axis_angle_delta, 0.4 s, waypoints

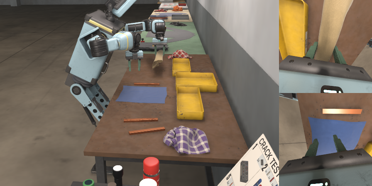R 326 -306 140, 0 -1 -100, 96 28 0, 50. L 471 84 149, 1 0 -100, -100 0 -1, 51. Base. Camera 591 -2139 701, -12 92 -37, 99 12 -1

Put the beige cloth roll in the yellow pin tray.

right position: 0.0 0.0 0.0
left position: 2.8 1.0 0.2; rotation: -0.16 -0.99 -0.02 1.7; gripper: 4.1
